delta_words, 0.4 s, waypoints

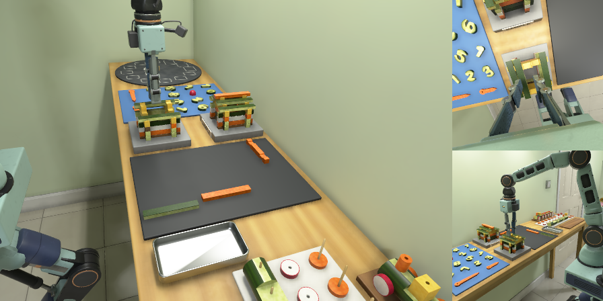R -184 313 788, 1 100 -1, 37 -1 -93, 30. Base. Camera 448, 3 53 85, 100 -5 0

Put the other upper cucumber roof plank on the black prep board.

R left 3 down 2 away 12 tipaway 0 B500500500
